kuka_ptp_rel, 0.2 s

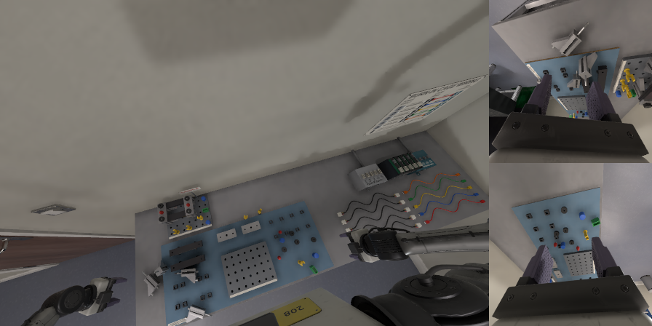R joints 5 94 -87 135 13 -39 -8, 80 -409 297, 0 5 -100, -100 3 0, 63. L joints -14 79 -42 94 91 -41 -115, 202 515 208, -12 -27 -96, 91 -41 0, 57. Torso joints 741. Base. Camera 218 -19 1009, 41 -13 -90, -30 -95 0

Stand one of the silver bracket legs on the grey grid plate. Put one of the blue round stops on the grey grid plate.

R: PTP_REL {A1 0.51, A2 -8.75, A3 0.87, A4 -2.95, A5 -0.02, A6 -6.43, A7 0.37}
R: GRIP(37.8)
L: PTP_REL {A1 4.32, A2 -7.14, A3 -0.68, A4 -7.79, A5 -1.19, A6 -7.00, A7 -9.92}
L: GRIP(43.5)
